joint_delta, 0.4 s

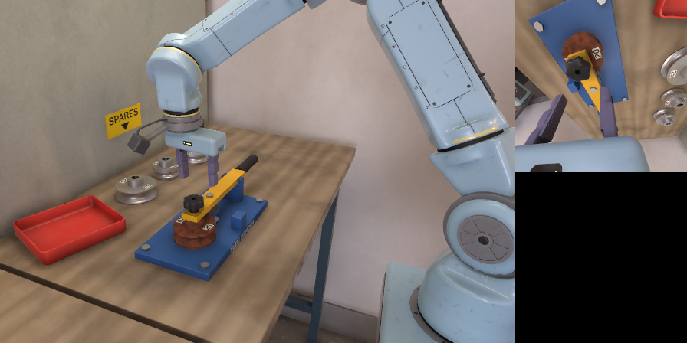R joints 26 33 35 100 -43 65 99, 563 -24 136, -1 -4 -100, 99 -13 -1, 53. Torso joints 505. Base. Camera 227 547 446, 30 -86 -42, -94 -34 4

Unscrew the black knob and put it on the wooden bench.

R505503509501521483566500 B500500500
